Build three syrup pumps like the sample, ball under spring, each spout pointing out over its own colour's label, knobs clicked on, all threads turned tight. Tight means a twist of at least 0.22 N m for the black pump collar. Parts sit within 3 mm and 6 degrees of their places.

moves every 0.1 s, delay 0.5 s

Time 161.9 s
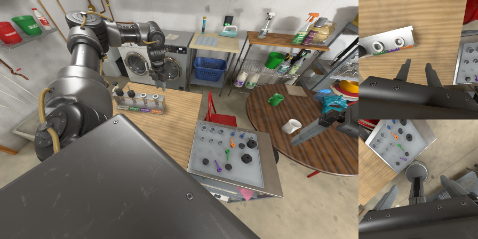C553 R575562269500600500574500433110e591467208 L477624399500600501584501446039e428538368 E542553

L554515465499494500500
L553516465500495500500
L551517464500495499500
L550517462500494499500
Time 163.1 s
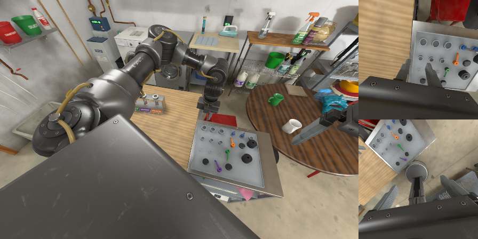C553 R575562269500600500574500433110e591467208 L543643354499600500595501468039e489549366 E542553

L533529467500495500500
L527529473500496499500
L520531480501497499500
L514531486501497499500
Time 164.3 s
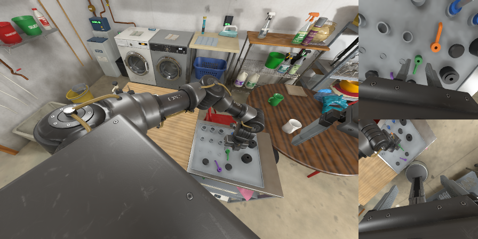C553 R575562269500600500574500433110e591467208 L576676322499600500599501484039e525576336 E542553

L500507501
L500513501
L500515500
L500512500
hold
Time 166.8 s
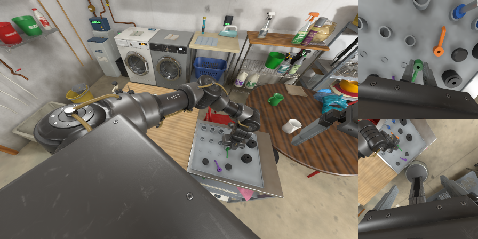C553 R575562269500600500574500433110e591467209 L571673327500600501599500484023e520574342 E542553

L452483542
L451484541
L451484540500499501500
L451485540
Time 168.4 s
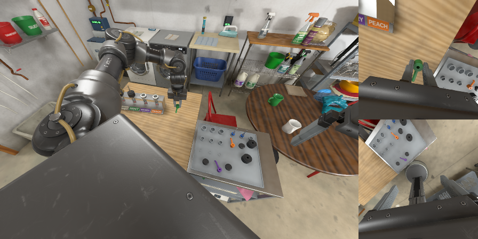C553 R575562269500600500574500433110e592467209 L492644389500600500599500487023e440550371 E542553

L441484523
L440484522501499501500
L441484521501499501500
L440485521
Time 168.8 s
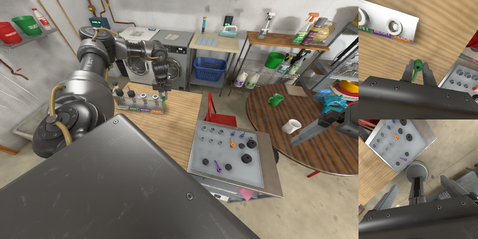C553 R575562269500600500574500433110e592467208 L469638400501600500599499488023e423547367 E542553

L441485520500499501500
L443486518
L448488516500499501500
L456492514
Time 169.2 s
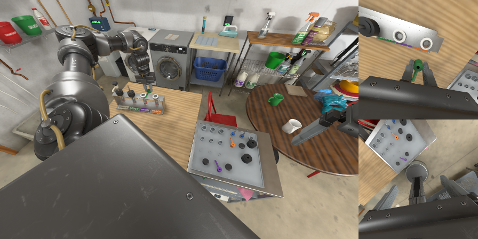C553 R575562269500600500574500433110e592467208 L443631410501600500599499490023e410545362 E542553

L466496511
L479504507
L490509504
L498509502
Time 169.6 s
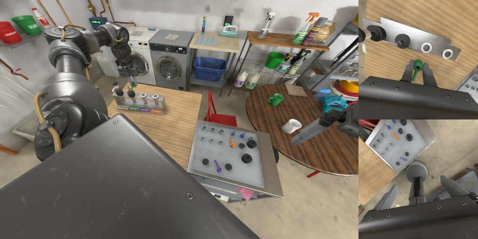C553 R575562269500600500574500433110e592467208 L419625417501600500600499491023e407545360 E542553

L500505501
L501502500
hold
hold
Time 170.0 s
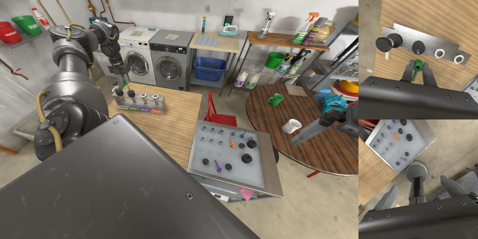C553 R575562269500600500574500433110e592467208 L409626420500600500600500491023e410546361 E542553

hold
hold
hold
hold
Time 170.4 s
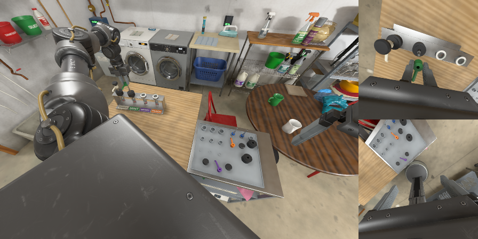C553 R575562269500600500574500433110e591467208 L409628421500600500600500491023e410546362 E542553

L500502506
L500503511
L500503512
L500503509
L500503504
L499504500
L499504499
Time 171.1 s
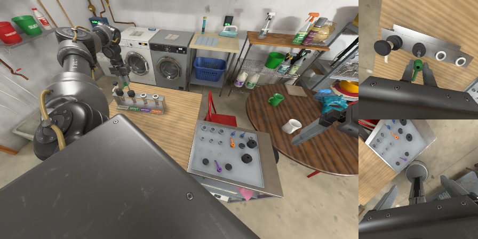C553 R575562269500600500574500433110e592467209 L409628423500600500600500491023e415547364 E542553

L499504500
L500505500e498499499
L501505500
L501503500
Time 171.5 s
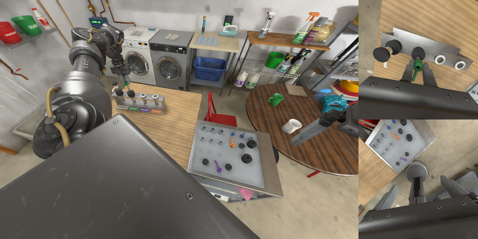C553 R575562269500600500574500433110e591467208 L409630425500600500600500491023e419549366 E542553

hold
hold
L500507499
L500513499
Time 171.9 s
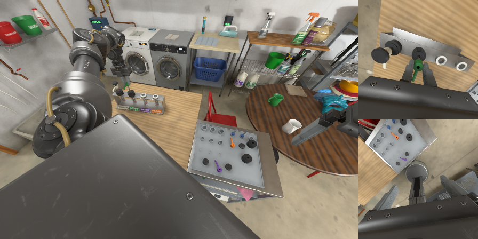C553 R575562269500600500574500433110e591467208 L409632425500600500600500491023e419549366 E542553

L500514500
L500510500
L501505500
hold
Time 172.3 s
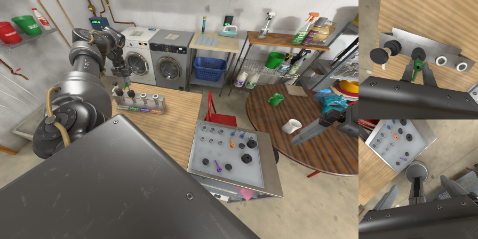C553 R575562269500600500574500433110e592467209 L409633425500600500600500491023e419550366 E542553

hold
hold
L500500500500500500513
hold
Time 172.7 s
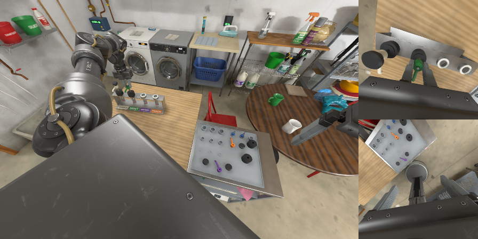C553 R575562269500600500574500433110e592467208 L409638425500600500600500491023e419552366 E542553

hold
hold
hold
hold
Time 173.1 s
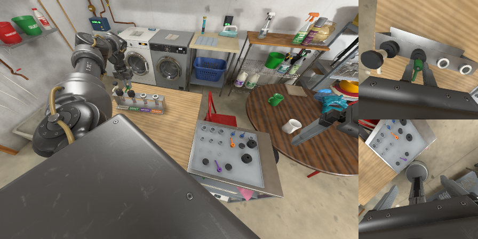C553 R575562269500600500574500433110e591467208 L409638425500600500600500491028e419552366 E542553

L500490500
L500480499
L503475497
L509477493
L523484483
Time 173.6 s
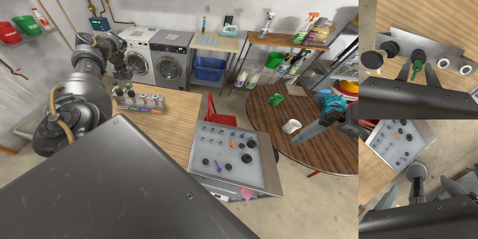C553 R575562269500600500574500433110e591467208 L409638425500600500600500491036e419552366 E542553

L537493474500500500517
L547501467
L553506463
L555509462
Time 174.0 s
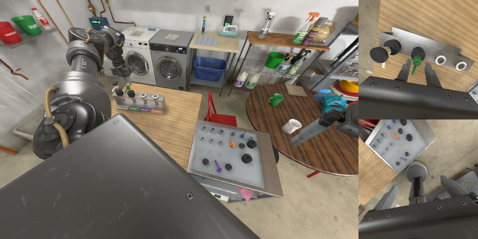C553 R575562269500600500574500433110e591467208 L411629424500600500600500491036e416547364 E542553

L555511461
L555513460e507500504
L553513459e512497507
L552512458
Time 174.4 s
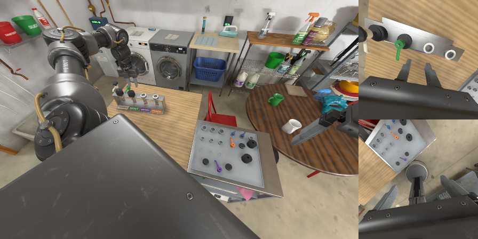C553 R575562269500600500574500433110e592467209 L429628411500600501600500491050e404546358 E542553

L552512457
L553513457
L552514456
L551513455
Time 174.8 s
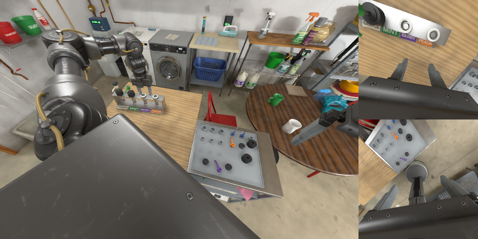C553 R575562269500600500574500433110e591467208 L451633395499600501600501491053e406546359 E542553

L550513454e548500517
L549512454499501500500
L549512453
L547513452
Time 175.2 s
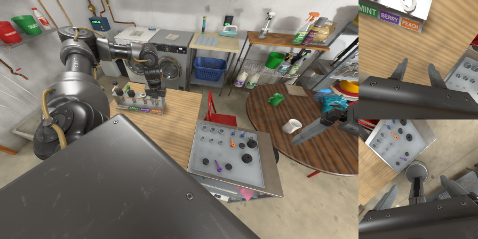C553 R575561269500600500574500433110e591467208 L473637378500600501600500491053e418546365 E542553

Re500501500 L546513452e565509504
L545513452e569510499
L544514452e568514494
L543516452e569519487
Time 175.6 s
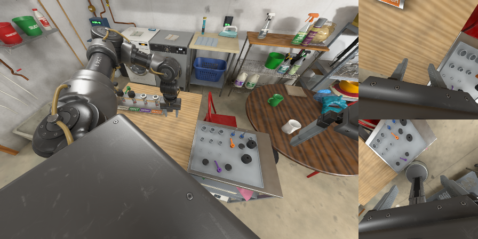C553 R575563269500600500574500433110e592467209 L493644358499600501600501490053e441549372 E542553

L542518453e567517482
L540521454
L536522457
L532523462
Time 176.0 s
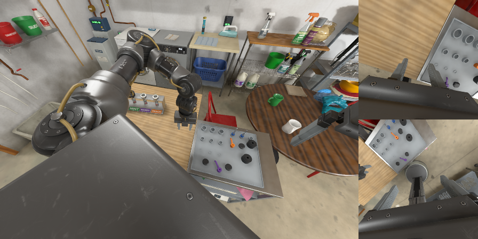C553 R575562269500600500574500433110e592467208 L512649338499600500600501490053e470554371 E542553

L527525468
L521527476
L515528483500501499500
L508525491
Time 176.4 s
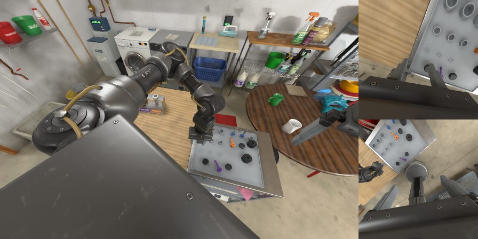C553 R575562269500600500574500433110e591467208 L529657319499600500600501490053e496562362 E542553

L502521496
L500513499
L500507500
hold
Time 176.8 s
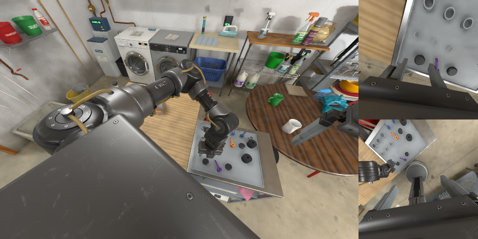C553 R575562269500600500574500433110e591467209 L538669308499600500599501490053e508573353 E542553

L500501500
hold
hold
hold
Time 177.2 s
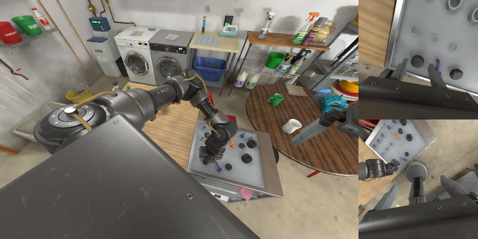C553 R575562269500600500574500433110e592467208 L539675307500600500599500489053e509578351 E542553

L499507498
L498514497
L499516497
L500513499
L500508500
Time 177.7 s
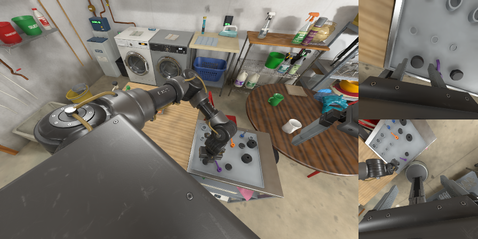C553 R575562269500600500574500433110e591467208 L539675307500600500599500489053e509578351 E542553

hold
hold
L499500500500500500474
hold
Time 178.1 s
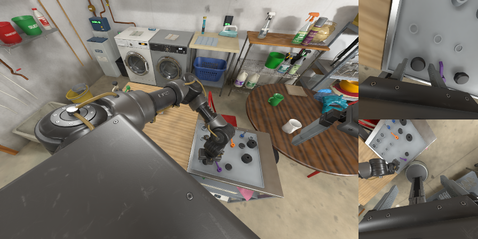C553 R575562269500600500574500433110e591467208 L539681306500600500599500489053e508582349 E542553

hold
hold
hold
hold
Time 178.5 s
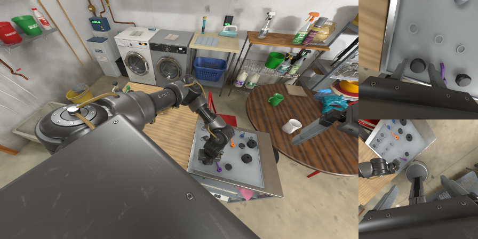C553 R575562269500600500574500433110e591467208 L539682306500600500599500489052e508583349 E542553

L500492501500500500490e502491502
L498483504
L494476514
L488475524
L483473537
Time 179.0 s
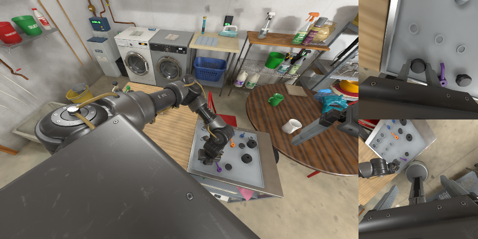C553 R575562269500600500574500433110e591467208 L539682306500600500599500489036e508583349 E542553

L478474545
L475476551
L472478554e451472525
L470480555500501500500
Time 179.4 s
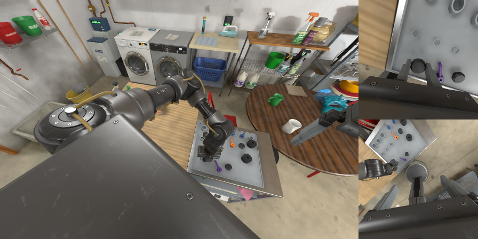C553 R575562269500600500574500433110e591467209 L536673312500600500599500489036e504575355 E542553

L469481554
L470483550
L471485546
L470486544
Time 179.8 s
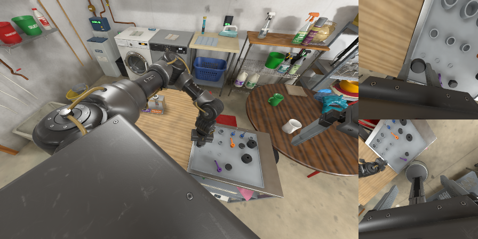C553 R575562269500600500574500433110e592467208 L526663332500600500599500489036e486564366 E542553

L469486542e461484503
L467485542
L465485541500501500500
L462485539
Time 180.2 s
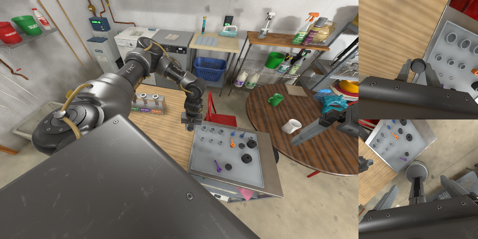C553 R575562269500600500574500433110e592467208 L514656354500600500599500488036e464556372 E542553

L462485536
L461485534
L460486532
L459486530501501501500e471491492
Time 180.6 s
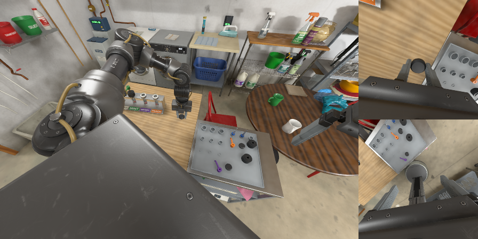C553 R575562269500600500574500433110e591467208 L500650372501600500599499488036e447550372 E542553

L458486528
L455485527
L453485526
L451485525
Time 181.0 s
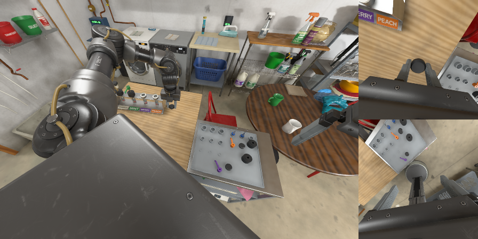C553 R575562269500600500574500433110e592467208 L483643386501600499599499487036e431547370 E542553

L450485524
L448485522
L446485521500501500500e479497489
L443484520e483495490
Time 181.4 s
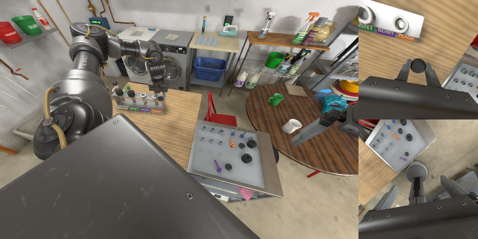C553 R575562269500600500574500433110e591467208 L465637398500600500599500486036e419545365 E542553

L442484520
L443486518
L446487517
L455491513
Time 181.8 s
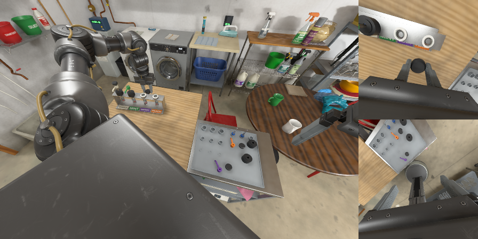C553 R575562269500600500574500433110e592467208 L443631408501600500599499486036e409545361 E542553

L467496511
L480504507
L490509503500501501500
L497508501
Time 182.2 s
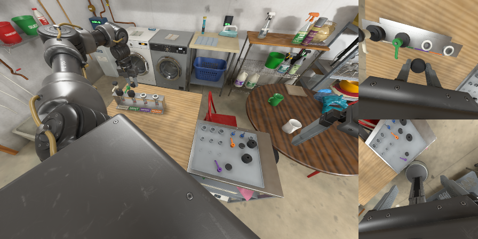C553 R575562269500600500574500433110e592467208 L419625415501600500599499486036e405544358 E542553

L500505500
hold
hold
L500500500
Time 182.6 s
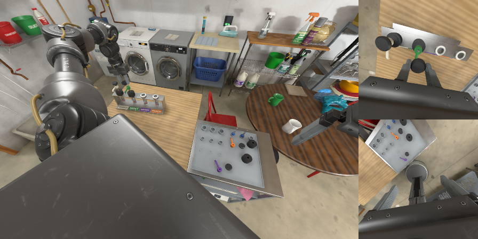C553 R575562269500600500574500433110e592467208 L409626418500600500599499485036e407544359 E542553

hold
hold
hold
hold
L501501508
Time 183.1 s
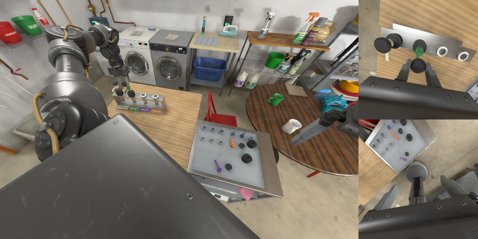C553 R575562269500600500574500433110e592467208 L408627419500600500599500485036e407545360 E542553

L502503515
L502503515
L501503511
L500503506
L499503502
L499504499
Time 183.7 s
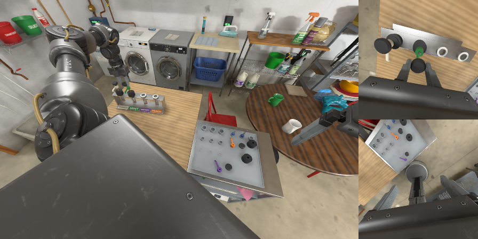C553 R575562269500600500574500433110e592467209 L409628421501600500599499485036e413545363 E542553

L500504499
L500505499
L501505500
L501504500
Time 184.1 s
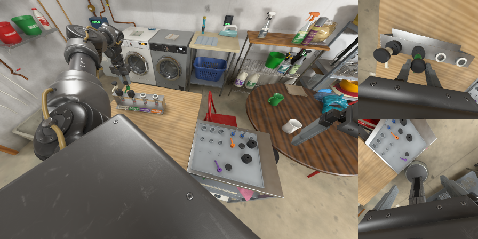C553 R575562269500600500574500433110e591467208 L409629425500600500599500485036e418547365 E542553

hold
hold
hold
hold
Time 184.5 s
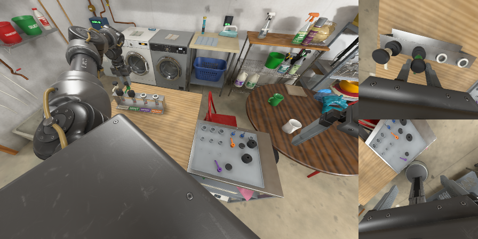C553 R575562269500600500574500433110e592467208 L409631425500600500599500485036e418548365 E542553

L501500500
L502502500
L502512500
L500519499
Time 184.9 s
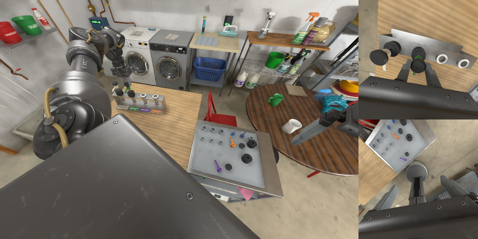C553 R575562269500600500574500433110e592467208 L409632425500600500599500485036e418548365 E542553

L499512499
L498503500
L499499502
L499497501
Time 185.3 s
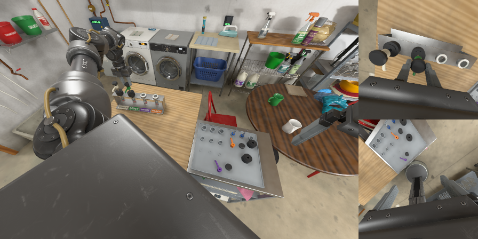C553 R575562269500600500574500433110e591467209 L410633425501600500599500485036e418549366 E542553

L500495500
L500494499
L501495499
hold
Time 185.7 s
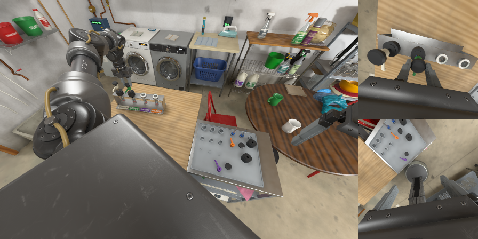C553 R575562269500600500574500433110e592467208 L410633424501600500599499485036e418548365 E542553

hold
hold
L500499500
hold
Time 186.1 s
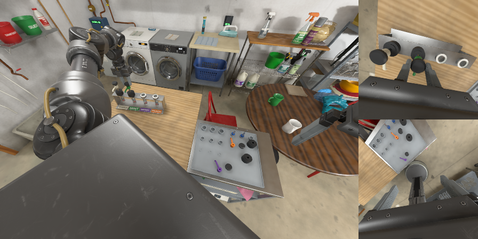C553 R575562269500600500574500433110e591467209 L409631425500600500599500485036e417548366 E542553

hold
hold
hold
L499502499500496501500
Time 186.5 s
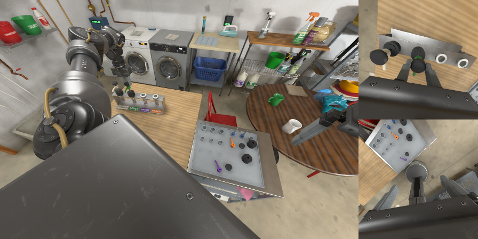C553 R575562269500600500574500433110e592467208 L410631424500600499599499485036e418548365 E542553

L498503498499494503500
L498503499499495502500
L498503499
hold
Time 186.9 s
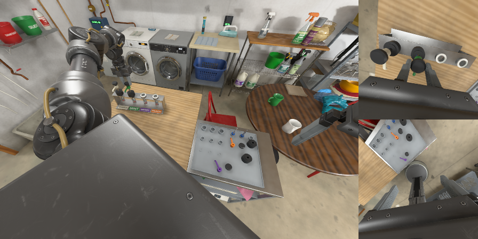C553 R575562269500600500574500433110e592467208 L409631425500600500599500485036e418548365 E542553

L498501499500500501517
hold
hold
L501500500
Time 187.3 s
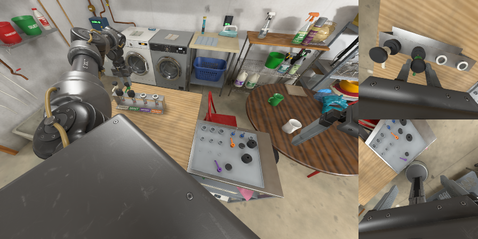C553 R575562269500600500574500433110e591467208 L409632424499600499600501491036e418549366 E542553

hold
hold
hold
hold
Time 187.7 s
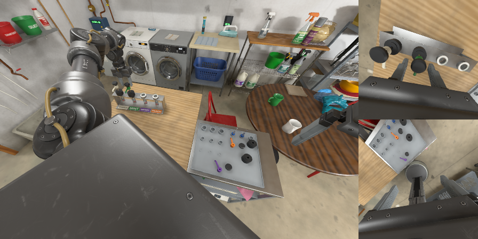C553 R575562269500600500574500433110e592467208 L409633424498600499600501491053e418549365 E542553

L499494500
L500487500
L501479499
L501475499
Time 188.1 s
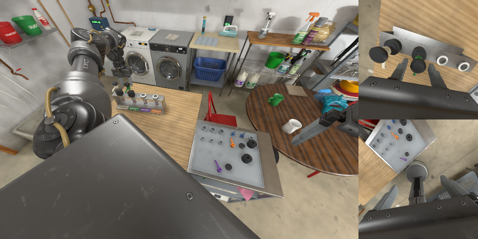C553 R575562269500600500574500433110e591467208 L409633424498600499600502491053e418549365 E542553

L500479499
L500486499
L500494500
hold
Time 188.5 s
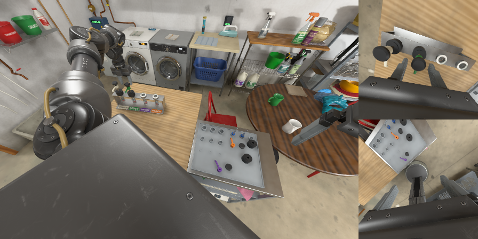C553 R575562269500600500574500433110e592467208 L409628424498600499600502491053e418546365 E542553

L500500500
hold
B499500500
B492500500
